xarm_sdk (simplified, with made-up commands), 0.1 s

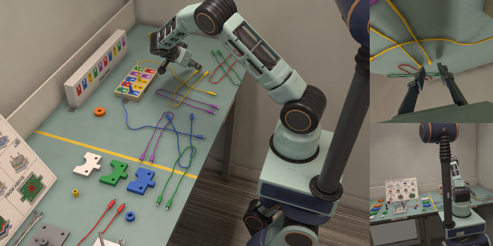R 493 -370 979, -21 -68 -70, 96 -29 -1, 40. Base. Camera 25 926 1928, 27 -68 -68, -93 -36 0
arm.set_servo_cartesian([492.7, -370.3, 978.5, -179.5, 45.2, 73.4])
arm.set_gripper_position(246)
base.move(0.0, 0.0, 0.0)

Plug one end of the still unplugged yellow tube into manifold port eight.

arm.set_servo_cartesian([491.2, -372.6, 964.5, -179.5, 45.2, 73.9])
arm.set_gripper_position(133)
